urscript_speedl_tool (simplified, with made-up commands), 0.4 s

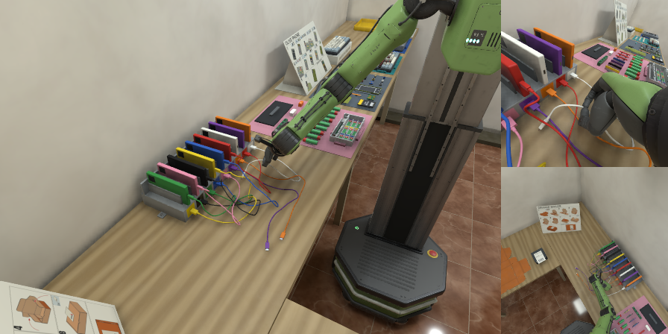R 33 731 928, -36 93 7, 22 1 98, 0, tips 18 38 106, 19 51 108, 6 44 66, -10 41 59. Base. Camera 789, -2 63 78, 100 2 0

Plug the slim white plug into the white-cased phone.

speedl(in_tool([-0.002, 0.001, -0.004, 0.00, 0.00, 0.00]), a=5)
rq_move(254)
set_thumb([0.000, 0.000, 0.000])
set_index([0.000, 0.000, 0.000])
set_middle([0.000, 0.003, -0.007])
set_ring([-0.003, 0.005, -0.006])
set_base([0.000, 0.000, 0.000])
